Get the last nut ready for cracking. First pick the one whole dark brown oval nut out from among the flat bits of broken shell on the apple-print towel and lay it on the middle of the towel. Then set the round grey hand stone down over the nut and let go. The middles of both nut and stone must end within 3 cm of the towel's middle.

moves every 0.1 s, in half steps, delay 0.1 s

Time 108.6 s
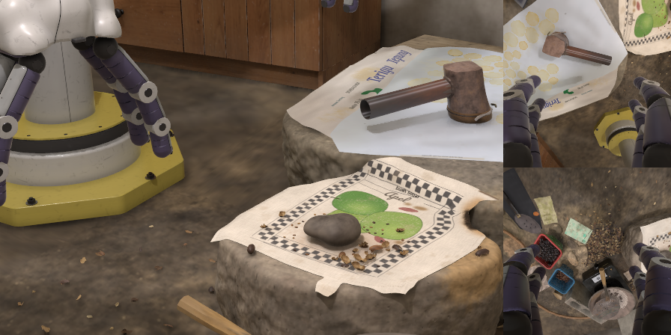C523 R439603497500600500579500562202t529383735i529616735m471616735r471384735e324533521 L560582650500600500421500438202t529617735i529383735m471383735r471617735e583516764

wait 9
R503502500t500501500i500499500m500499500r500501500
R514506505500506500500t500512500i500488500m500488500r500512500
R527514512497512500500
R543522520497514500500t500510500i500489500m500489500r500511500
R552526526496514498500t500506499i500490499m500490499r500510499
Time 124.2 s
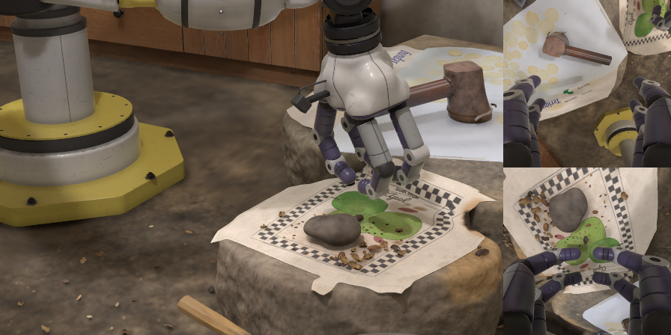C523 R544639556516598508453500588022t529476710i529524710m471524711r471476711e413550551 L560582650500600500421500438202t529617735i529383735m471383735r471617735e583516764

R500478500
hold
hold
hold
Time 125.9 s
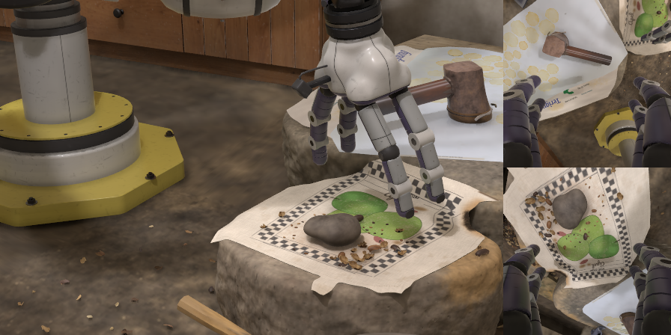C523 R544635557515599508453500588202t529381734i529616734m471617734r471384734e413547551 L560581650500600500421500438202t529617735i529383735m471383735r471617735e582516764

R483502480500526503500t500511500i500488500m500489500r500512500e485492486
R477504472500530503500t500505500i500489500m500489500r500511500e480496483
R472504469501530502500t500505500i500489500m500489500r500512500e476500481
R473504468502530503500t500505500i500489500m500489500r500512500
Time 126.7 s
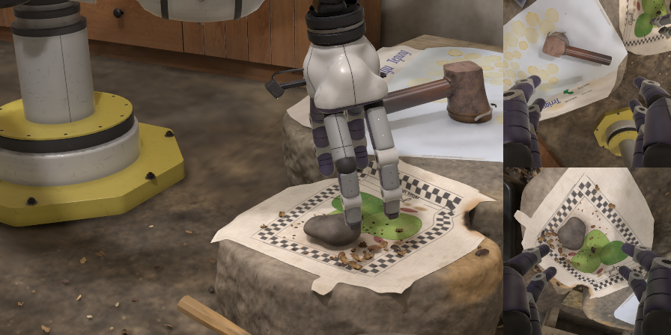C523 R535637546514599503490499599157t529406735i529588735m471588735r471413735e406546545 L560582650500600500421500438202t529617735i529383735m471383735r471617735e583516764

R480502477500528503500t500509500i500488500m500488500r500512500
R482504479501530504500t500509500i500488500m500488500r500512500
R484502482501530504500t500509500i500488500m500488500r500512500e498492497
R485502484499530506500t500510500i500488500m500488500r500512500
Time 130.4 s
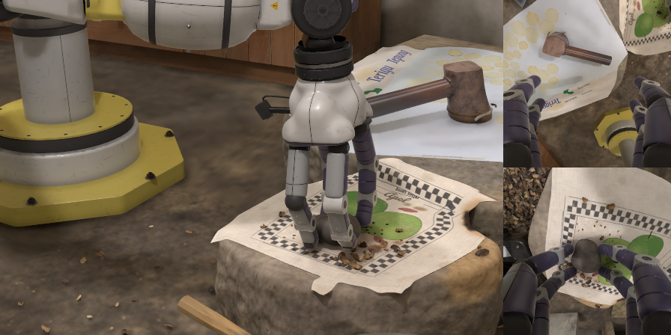C523 R528648537508600497540500591054t529458735i529537735m471539735r471463734e404551545 L560581650500600500421500438202t529617735i529383735m471383735r471617735e583516764

Rr500504501
Rr500504500
Rr500506500
Rr500506500
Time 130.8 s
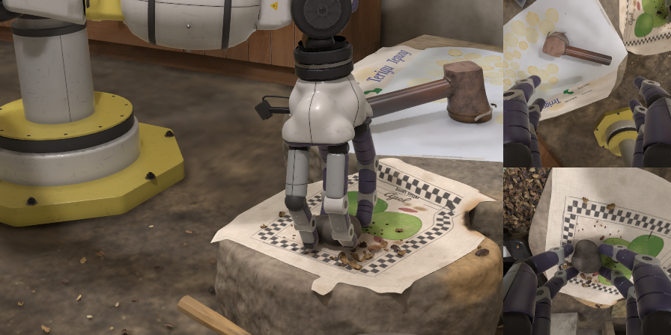C523 R528648536508600497540500591054t529458735i529538735m471540735r471468735e404551545 L560581650500600500421500438202t529617735i529383735m471383735r471617735e583516764

Rt500502499i500498499m500498499r500502499
Rt500508498i500490497m500490497r500509496
Rt500513496i500482495m500482495r500516493
R500496500t500515496i500478494m500479494r500520493
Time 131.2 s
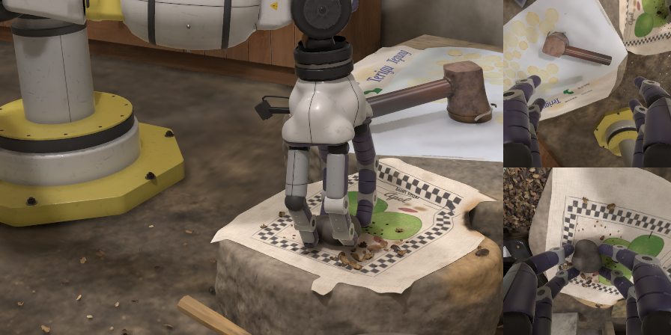C523 R528648536508600497540500591052t530460734i529537734m471538734r471471734e404551545 L560581650500600500421500438202t529617735i529383735m471383735r471617735e583516764

R500490500
R500480500m500483495r500517494
R500468500
R502462499
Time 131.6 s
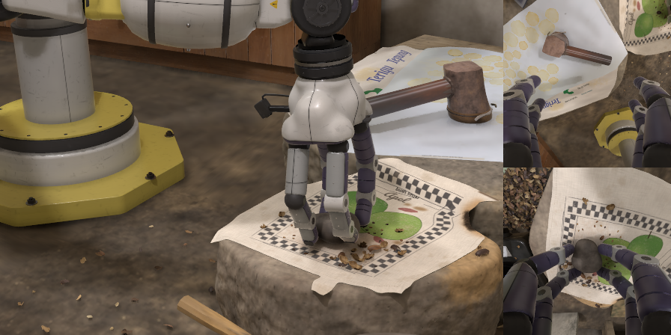C523 R527647537508600496540500591049t530461734i529535734m471535733r471474733e403550544 L560582650500600500421500438202t529617735i529383735m471383735r471617735e583516764

R502462499
R500470500
hold
hold
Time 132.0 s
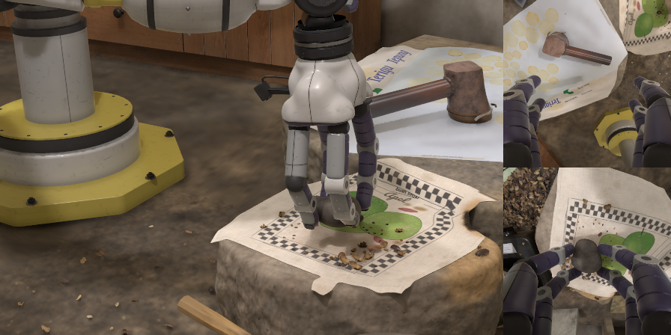C523 R528640536508600496540500591049t530461734i529535734m471535733r471474733e403547543 L560581650500600500421500438202t529617735i529383735m471383735r471617735e583516764

hold
hold
R504496502504514502500
R506496505508530507500t500515496i500479493r500515495
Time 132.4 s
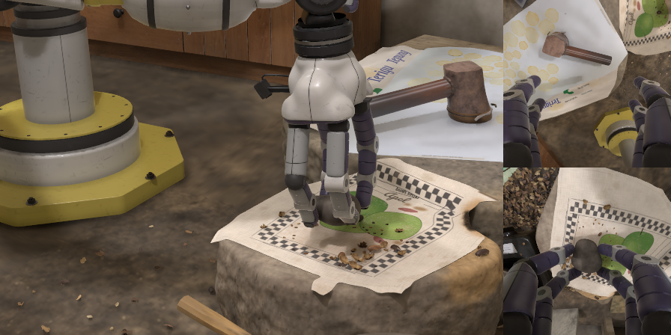C523 R528640536508600497540500591049t530461734i529535734m471535733r471474733e403547543 L560582650500600500421500438202t529617735i529383735m471383735r471617735e583516764

R512498509510538507500e538496524
R514498512510538507500e538496527
R517496512508536507500e539496528
R519498518508536507500e540500530
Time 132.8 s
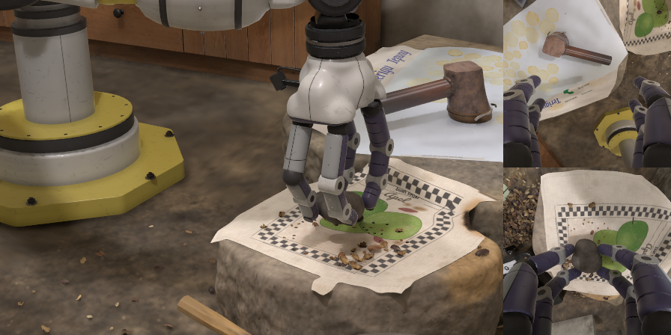C523 R529640538503600502561496579049t530461734i529535734m471535733r471474733e409547548 L560582650500600500421500438202t529617735i529383735m471383735r471617735e582516764

R522498519508536507500e541500532
R520498520509536508500e541502534
R524496522508536507500e542500536
R523500520508534507500e540500537
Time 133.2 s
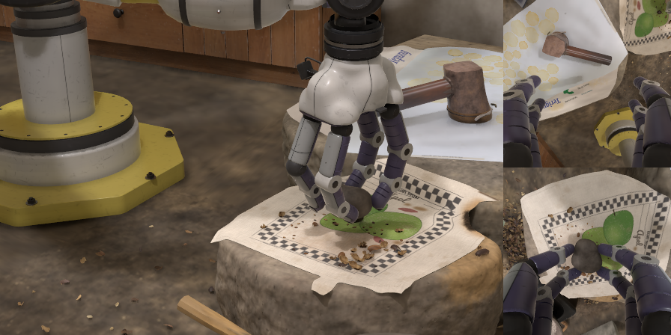C523 R533640542499600509580495559049t530461734i529535734m471535733r471474733e418547555 L560582650500600500421500438202t529617735i529383735m471383735r471617735e583516764

R520508517508536507500e535504536
R515514514508536507500e530506533
R509518508508536507500e523508528
R504514502506536505500e519508518
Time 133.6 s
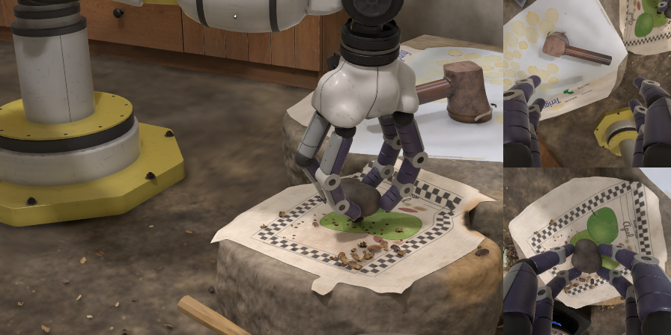C523 R537642546497599517593497536049t530461734i529535734m471535733r471474733e426548563 L560582650500600500421500438202t529617735i529383735m471383735r471617735e583516764

R502512496506536505500e514508515
R502510499508534504500e512506513
R500510500505522504500e509506508
R499504498501510502500e503502500
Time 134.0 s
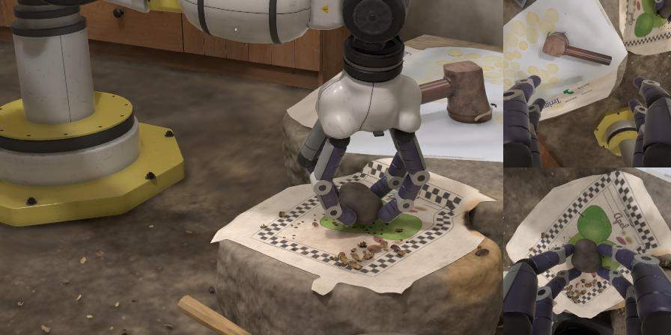C523 R538645547498597524599500510049t530461734i529535734m471535733r471474733e430550568 L560582650500600500421500438202t529617735i529383735m471383735r471617735e582515764

hold
hold
Ri501478493m501484496r501514496
R500498500502500499500
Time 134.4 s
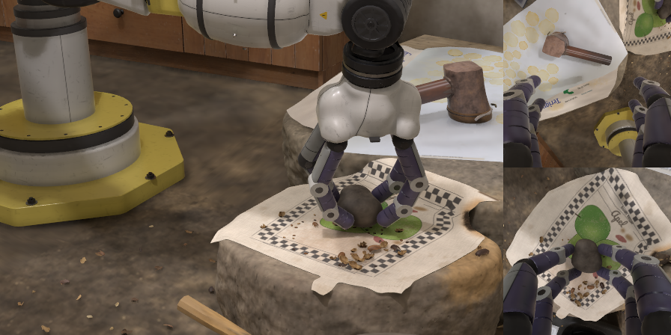C523 R538645547498597524600501506049t530461734i529535734m471535733r471474733e430550568 L560581650500600500421500438202t529617735i529383735m471383735r471617735e582516764

hold
hold
hold
R499500498
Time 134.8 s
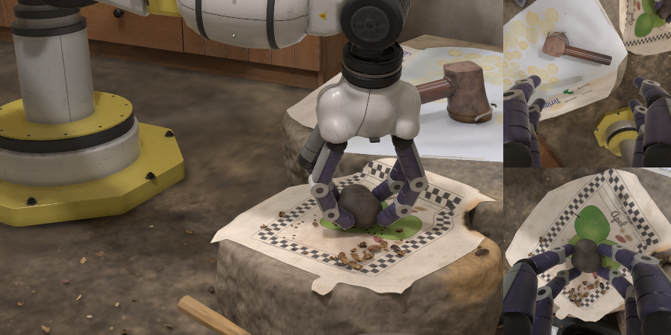C523 R538645547498597525600500506049t530461734i529535734m471534734r471474733e430551568 L560582650500600500421500438202t529617735i529383735m471383735r471617735e582516764

R499502498
R500502500
R500502500
R500502500
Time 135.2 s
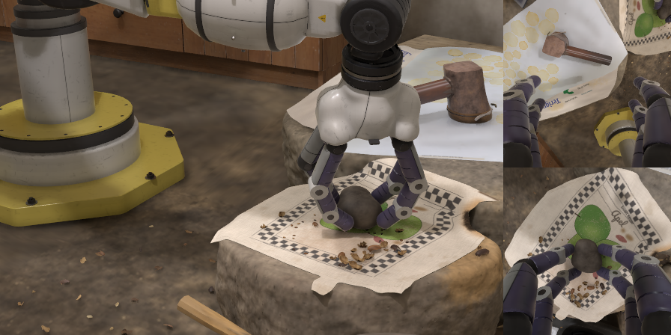C523 R538646547498597525600500506049t530461734i529535734m471534734r471474733e430551568 L560582650500600500421500438202t529617735i529383735m471383735r471617735e582516764

R500502500
R501502502
R500498500
Rt499515495i501478493m501484495r501514496
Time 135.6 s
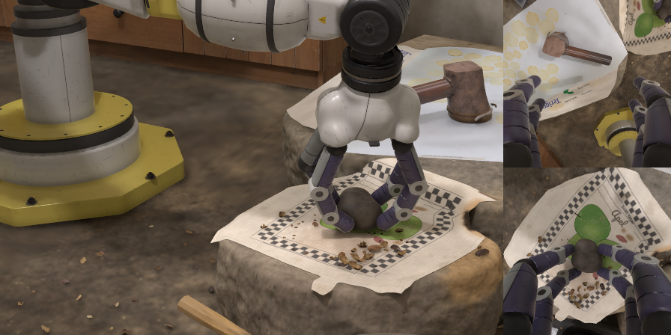C523 R538647547498597525600500506049t530461734i529535734m471534734r471474733e430551568 L560581650500600500421500438202t529617735i529383735m471383735r471617735e582516764

Ri501478493m501484495r501514496
Ri501478493m501484495r501514496
Ri501478492m501484495r501514495
Ri501478492m501484495r501514495
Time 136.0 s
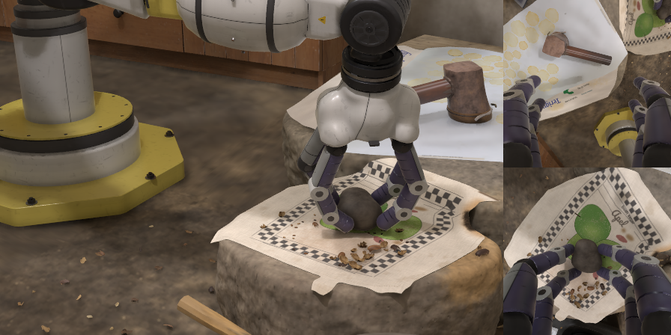C523 R538647547498597525600500506049t530461734i529535734m471534734r471474734e430551568 L560582650500600500421500438202t529617735i529383735m471383735r471617735e582516764

R500500500t499510497i501486496m501490497r501509497
Rt500502499i500497499m500498499r500502499
Rt500499500i500502500m500502500r500499500
Rt500497500i500504500m500504500r500497500
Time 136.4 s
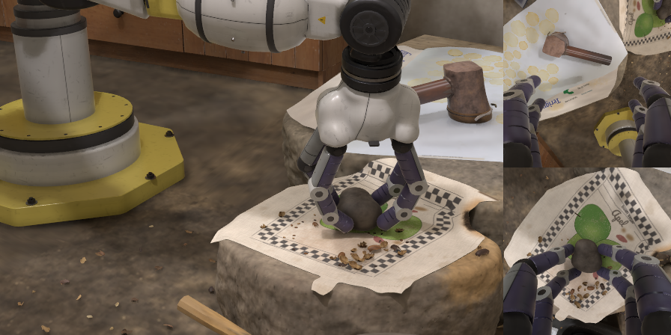C523 R538647547498597525600500506051t530460734i529536734m471535734r471473734e430551568 L560581650500600500421500438202t529617735i529383735m471383735r471617735e582516764

Rt500494500i500507500m500507500r500491500
Rt500491500i500509500m500510500r500479500
Rt500494500m500509500r500478500
Rt500500501i500504501m500505501r500486501
